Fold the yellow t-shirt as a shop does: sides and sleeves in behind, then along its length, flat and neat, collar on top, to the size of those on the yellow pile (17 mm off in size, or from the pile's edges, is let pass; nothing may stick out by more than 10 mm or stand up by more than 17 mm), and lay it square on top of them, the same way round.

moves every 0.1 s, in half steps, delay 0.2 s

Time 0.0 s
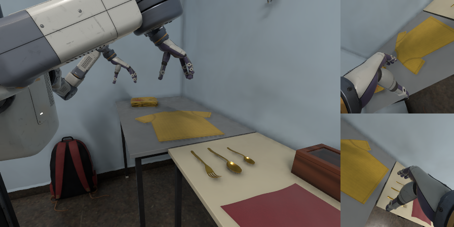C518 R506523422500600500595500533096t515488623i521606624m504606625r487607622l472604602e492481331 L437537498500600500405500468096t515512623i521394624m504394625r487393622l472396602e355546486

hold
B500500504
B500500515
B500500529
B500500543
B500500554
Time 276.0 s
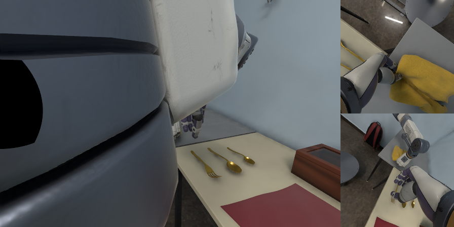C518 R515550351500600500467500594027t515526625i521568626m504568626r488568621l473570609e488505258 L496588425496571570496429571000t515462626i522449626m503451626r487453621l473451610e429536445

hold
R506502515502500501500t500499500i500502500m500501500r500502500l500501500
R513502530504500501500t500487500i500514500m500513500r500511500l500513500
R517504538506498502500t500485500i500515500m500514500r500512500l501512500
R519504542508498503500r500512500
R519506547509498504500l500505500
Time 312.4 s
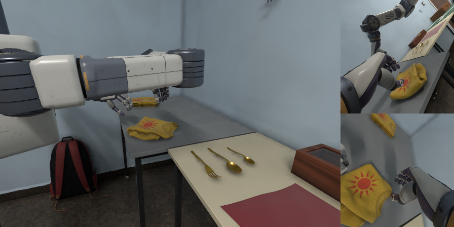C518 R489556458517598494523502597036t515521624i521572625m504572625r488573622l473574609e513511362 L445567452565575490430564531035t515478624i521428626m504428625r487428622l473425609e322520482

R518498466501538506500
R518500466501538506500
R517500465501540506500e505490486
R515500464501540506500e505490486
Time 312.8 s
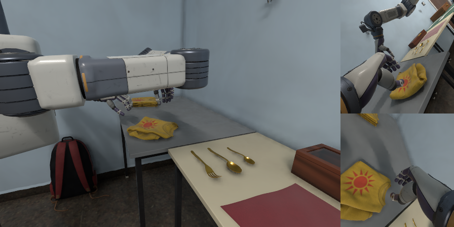C518 R493556451511599492551501586036t515521624i521572625m504572625r488573622l473574609e514511359 L445567452565575490430564531035t515478624i521428626m504428625r487428622l473425609e322520482

R515498464501538506500
R515500464502536507500
R512502464502536507500
R512504464501536506500
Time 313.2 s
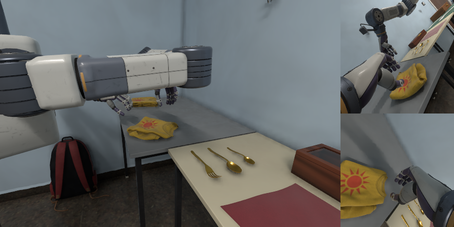C518 R496555443504600492573503568036t515521624i521572625m504572625r488573622l473574609e515511355 L445567452565575490430564531035t515478624i521428626m504428625r487428622l473425609e322520482

R512504464501534506500
R511504466501534506500
R511502466501534506500
R510502467501532506500e503496490
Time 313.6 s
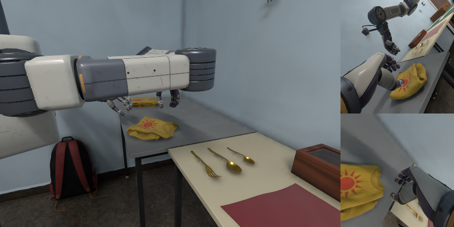C518 R498556435497600493589506546036t515521624i521572625m504572625r488573622l473574609e517512352 L445567452565575490430564531035t515478624i521428626m504428625r487428622l473425609e322520482

R508504466502532504500e504484485
R508504466500530503500e504480485
R509506469499528504500e503472482
R507506470501526506500e501472486
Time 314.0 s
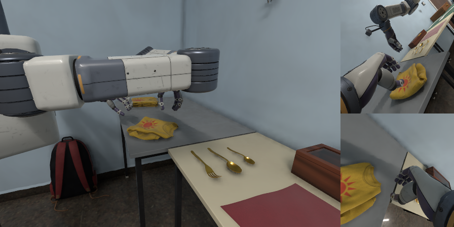C518 R500557428492600496597508523036t515521624i521572625m504572625r488573622l473574609e518510349 L445567452565575490430564531035t515478624i521428626m504428625r487428622l473425609e322520482

R506504472502524504500e502472481
R506504472502524504500e500476487
R507504475500522503500e502484484
R504504478500520503500e501490488
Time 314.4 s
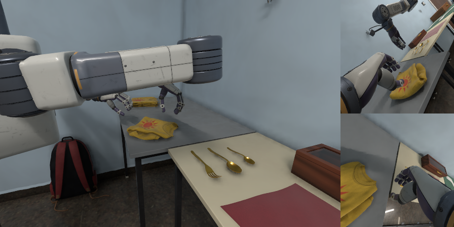C518 R501558422489599499599511507036t515521624i521572625m504572625r488573622l473574609e518505346 L446567452565575490430564531035t515478624i521428626m504428625r487428622l473425609e322520482

R503504480500518503500e501490488
hold
R501500496
hold
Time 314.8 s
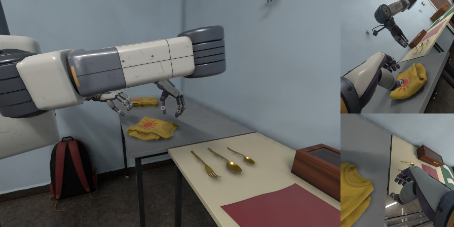C518 R502559417487599502599514490036t515521624i521572625m504572625r488573622l473574609e518502343 L445567452565575490430564531035t515478624i521428626m504428625r487428622l473425609e322520482

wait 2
Rt515505501i501511501m500505501r500501500
Rt540526493i502533497m500518503r499512501l498504500
Rt551547477i504555484m500553497r498530500l494518497
Rt537562461i505553477m500568482r496559486l491532490
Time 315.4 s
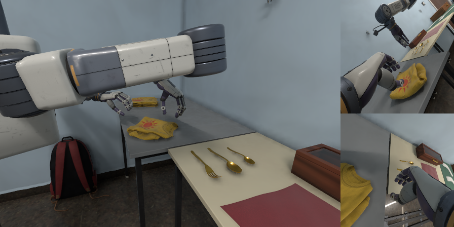C518 R502559417487599502599514490037t518522625i521574625m504573625r488573622l473574609e518502343 L445567452565575490430564531035t515478624i521428626m504428625r487428622l473425609e322520482

Rt503562454i504538476m501557476r496557477l490539480
Rt487542468m501526483r498534482l494528482
Rt489519484i501509491m500510491r499512490
Rt493506496m500506494r499507493l499507493
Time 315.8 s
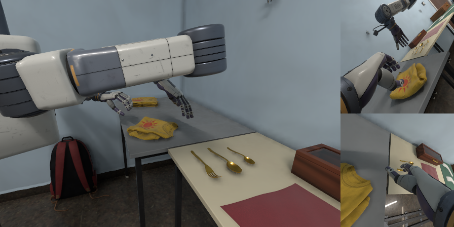C518 R502559417487599502599514490035t567592583i526638602m504646610r483635607l462611596e518502343 L445567452565575490430564531035t515478624i521428626m504428625r487428622l473425609e322520482

R497502500t497502499i500502498m500505495l499504495
R488506499500496500500
R480510497501492498500t499500501
R474514495502488497500
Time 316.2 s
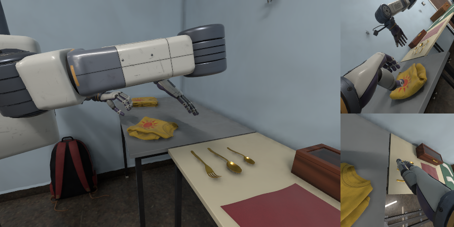C518 R502559417487599502599514491030t556604574i527644597m504653602r482644598l461622586e518502343 L445567452565575490430564531035t515478624i521428626m504428625r487428622l473425609e322520482

R469518494502486497500
R468520493502486497500
R468520493504484495500
R466520495504482495500
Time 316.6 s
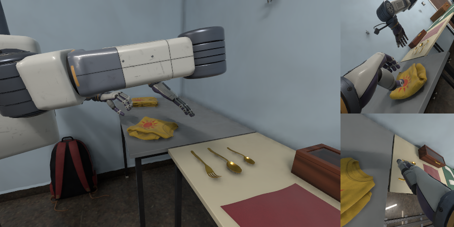C518 R497562416488599502599512498030t556604575i527644597m504653602r482645598l460623585e518504344 L445567452565575490430564531035t515478624i521428626m504428625r487428622l473425609e322520482

R464520495504482495500
R460522493502482494500
R462524491502482494500
R463524492504480495500e496502512
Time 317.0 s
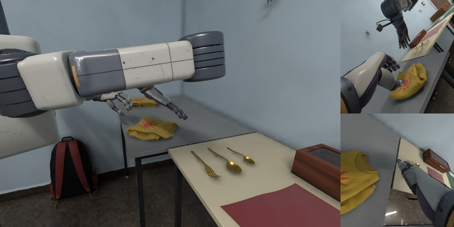C518 R489567414492600503599507513030t556604575i527644597m504653602r482645598l460623585e518506346 L445567452565575490430564531035t515478624i521428626m504428625r487428622l473425609e322520482

R462524494504478495500e498504513
R462524494504478495500e498510513
R463526492504478495500
R464526491505478494500
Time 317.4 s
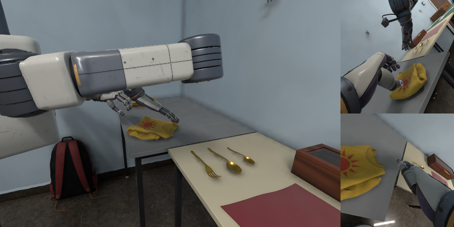C518 R480572413496600505596503528030t556604575i527644597m504653602r482645598l460623585e518508348 L446567452565575490430564531035t515478624i521428626m504428625r487428622l473425609e322520482

R465526493503476492500
R465526493503476492500
R466526492504478495500
R469526491504478495500
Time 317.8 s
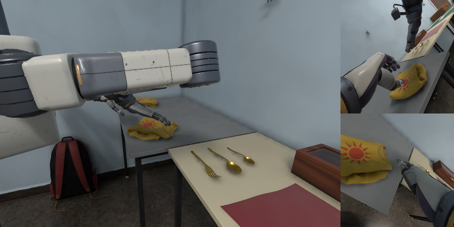C518 R474577412500600507591497542030t556604575i527644597m504653602r482645598l460623585e517510351 L446567452565575490430564531035t515478624i521428626m504428625r487428622l473425609e322520482

R470526493505476494500
R473526492505476494500e495510514
R475524493505478494500
R476524495505478494500
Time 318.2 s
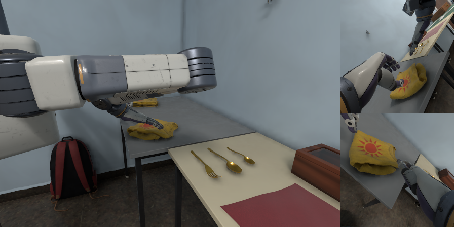C518 R466583410503599511580491559030t556604575i527644597m504653602r482645598l461623585e516514355 L445567452565575490430564531035t515478624i521428626m504428625r487428622l473425609e322520482

R478524493502478494500
R480524493502478494500
R482522494504478495500
R484522495504480495500e499508504
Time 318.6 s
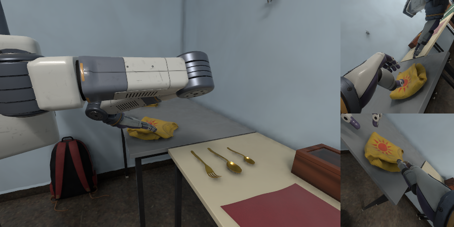C518 R461588409506599514569486571030t556604575i527644597m504653602r482645598l461623585e515517357 L445567452565575490430564531035t515478624i521428626m504428625r487428622l473425609e322520482

R486520495504480495500e496504505
R486520495504480495500e498506503
R489518494504482495500
R491518496504484495500
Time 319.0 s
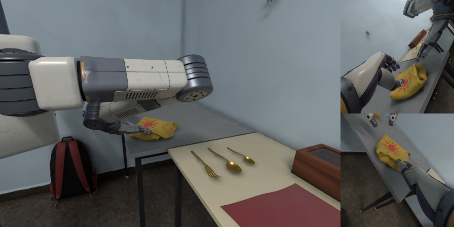C518 R458592408507598517558482580030t556604575i527644597m504653602r482645598l461623585e514518358 L445567452565575490430564531035t515478624i521428626m504428625r487428622l473425609e322520482

R492516497504484495500e502518491
R492514497504484495500e507524480
R494514495502486497500e507524478
R495512496502488497500e506518482
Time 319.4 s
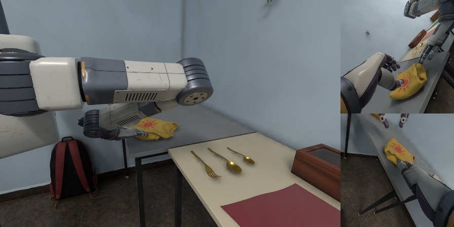C518 R456597407509597521544477587030t556604575i527644597m504653602r482645598l461623585e515523356 L445567452565575490430564531035t515478624i521428626m504428625r487428622l473425609e322520482

R497510498502490497500e506512485
R498506499501494498500e503508490
Re502504494
hold
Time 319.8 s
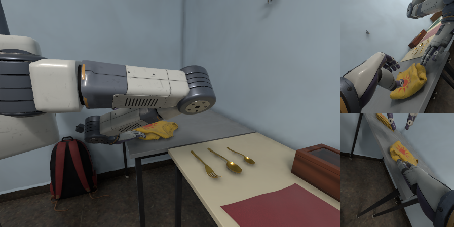C518 R455599406509597523536475590030t556604575i527644597m504653602r482645598l461623585e516526353 L445567452565575490430564531035t515478624i521428626m504428625r487428622l473425609e322520482

hold
R501506506e502510494
R501510508501500498500e502520491
R503514510504500498500e501526488
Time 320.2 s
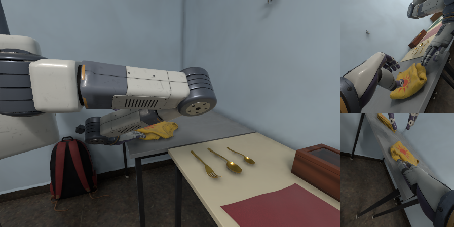C518 R455599406509597524536475590030t556604575i527644597m504653602r482645598l461623585e516526353 L445567452565575490430564531035t515478624i521428626m504428625r487428622l473425609e322520482

R506516509e501526486
R504516508504500498500e499530484
R502512507504500498500e500528483
R501510506e499524484
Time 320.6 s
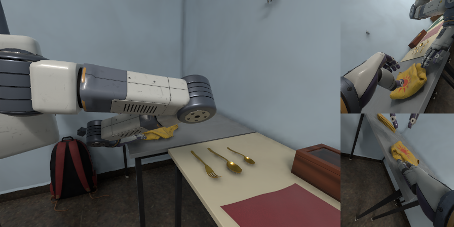C518 R456602408510596525536473589030t556604575i527644597m504653602r482645598l460623585e516532350 L445567452565575490430564531035t515478624i521428626m504428625r487428622l473425609e322520482

R500508503503500500500e498522486
R504504505e498514489
R504502508e500514487
R504500508e499514484
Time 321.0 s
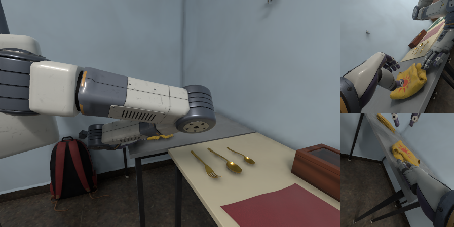C518 R456604409511596527536471589030t556604575i527644597m504653602r482645598l461623585e516536348 L445567452565575490430564531035t515478624i521428626m504428625r487428622l473425609e322520482

R504500508e500512487
R504500508
R503500510
R503500510
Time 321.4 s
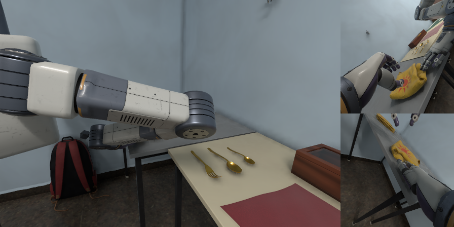C518 R457604411511595528536470589030t556604575i527644597m504653602r482645598l461623585e516539345 L445567452565575490430564531035t515478624i521428626m504428625r487428622l473425609e322520482

R503500510
R504500508
R504500508
R506500509
